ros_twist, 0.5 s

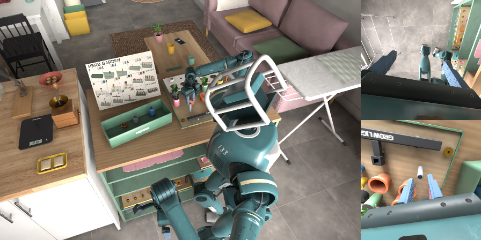R 184 -532 102, 0 0 -100, 80 61 0, 32. L 339 250 295, 0 0 -100, 0 -100 0, 110. Base. Camera 300 579 1174, -3 -66 -75, -100 7 -2

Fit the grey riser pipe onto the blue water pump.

right_twist: {linear: {x: -0.001, y: -0.001, z: -0.015}, angular: {x: 0.02, y: -0.01, z: 0.02}}
right_gripper: {position: 0.032}
left_twist: {linear: {x: 0.000, y: 0.000, z: 0.000}, angular: {x: 0.00, y: 0.00, z: 0.00}}
left_gripper: {position: 0.110}
cmd_vel: {linear: {x: 0.000, y: 0.000}, angular: {z: 0.000}}
